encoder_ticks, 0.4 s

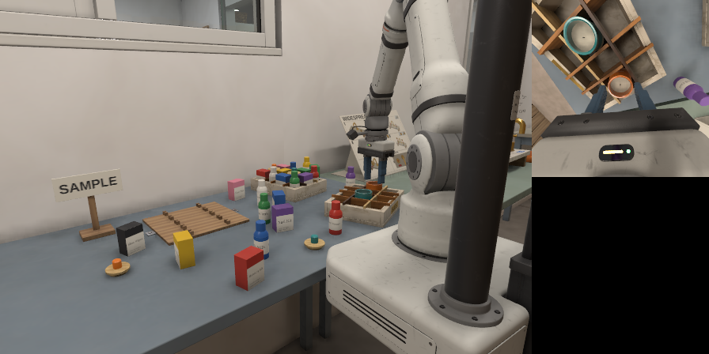R joints 32 22 122 -1 36 -116, 425 -232 85, -1 0 -100, 100 -9 -1, 50. Torso joints 521. Base. Camera -288 583 368, 83 -49 -25, -51 -86 -3
2414,2300,3437,2038,2458,726,50,521,0,0,2048

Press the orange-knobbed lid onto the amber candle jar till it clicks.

2315,2219,3486,2040,2492,823,33,520,0,0,2048
